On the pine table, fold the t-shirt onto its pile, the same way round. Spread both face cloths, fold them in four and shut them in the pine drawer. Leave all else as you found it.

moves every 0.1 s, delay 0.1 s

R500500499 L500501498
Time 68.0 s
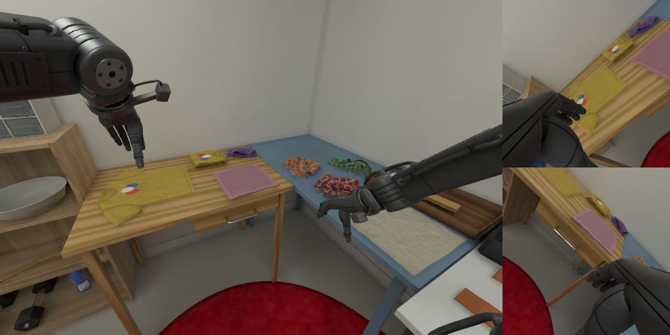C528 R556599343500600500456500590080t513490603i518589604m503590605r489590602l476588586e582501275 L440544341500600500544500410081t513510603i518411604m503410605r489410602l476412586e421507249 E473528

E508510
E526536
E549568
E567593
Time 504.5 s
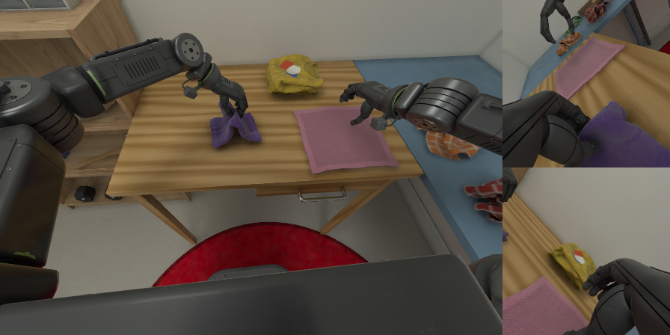C557 R564587348490594533473465590055t513505604i517573605m504573605r490573602l477574592e626551257 L488600359502600500400502492006t514468603i518448606m503450606r489455603l477454592e418551302 E494557

L500486500500497498500
L501487500500496498500
L501487500501495498500
L501487500501494498500
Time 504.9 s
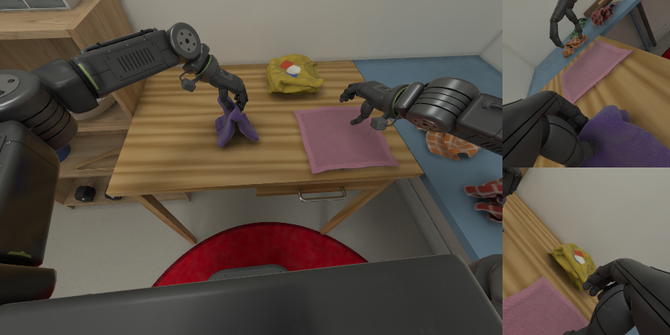C557 R564587348490594533473465590055t513505604i517573605m504573605r490573602l477574592e626551257 L488595359504600500401504490006t514468603i517448606m504450606r489455603l477455592e417549301 E494557

L501487500501491497500
L501488501501489497500
L502488501501487497500
L502489502501486497500e493487496
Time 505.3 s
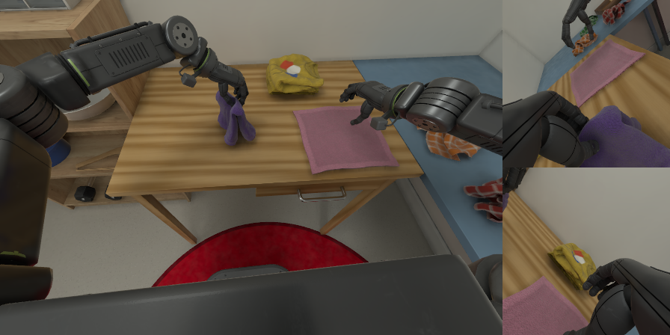C557 R564587348490594533473465590055t513505604i517573605m504573605r490573602l477574592e626551257 L489591360507600501402507482006t513468603i517448606m504450606r489455603l477455592e415546300 E494557

L502489502501485496500e493486496
L502491502501484496500m500509496e493484495
L502492501501484496500
L502494502502484497500
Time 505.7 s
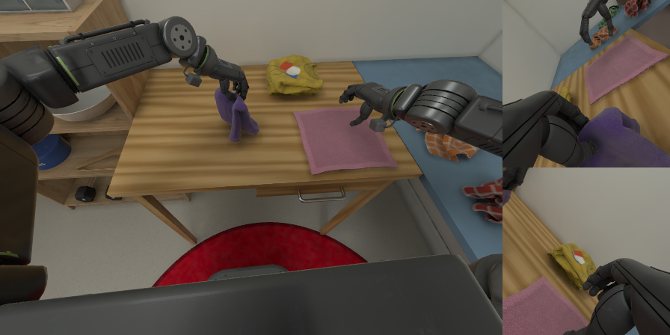C557 R564588348490594533473465590055t513505604i517573605m504573605r490573602l477574592e626551257 L490588361510599503407511465006t512467603i517448606m504449606r489455603l477455592e413543299 E494557

L502495502502484497500
L502497502502485497500
L502499501502486497500t504480492
L501499501502487498500
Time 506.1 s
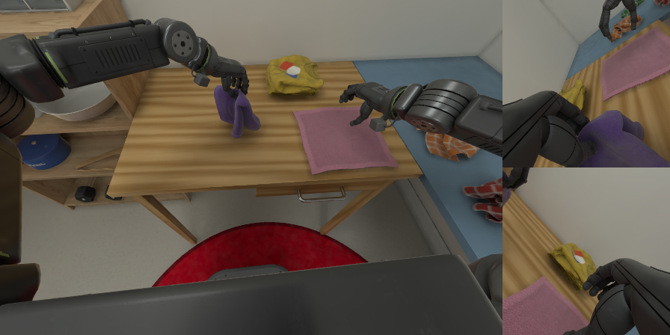C557 R564588348490594533473465590055t513505604i517573605m504573605r490573602l477574592e626551257 L491585362512599507415514449006t511468603i517448606m503449606r489454603l477455592e412538298 E494557

L501500501502487498500
L502500501502487498500t505480491i500515494l500501500
L502500501502487498500
L502500501502487498500e508480498
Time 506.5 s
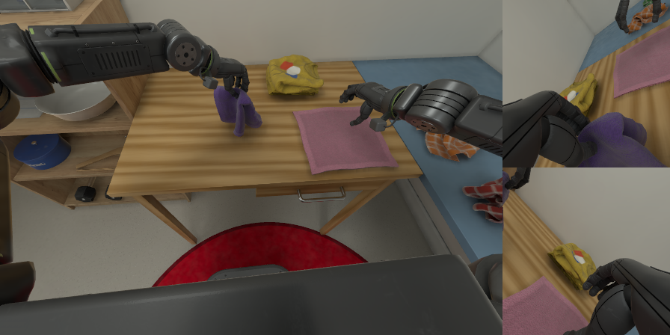C557 R564588348490594533473465590055t513505604i517573605m504573605r490573602l477574592e626551257 L492585363513599511424517437006t510468603i517449606m503449606r489454603l477455592e412533297 E494557

L501499502502486498500
L501499502502486498500r501503499
L501500501502486498500i498515495
L501501501502487498500
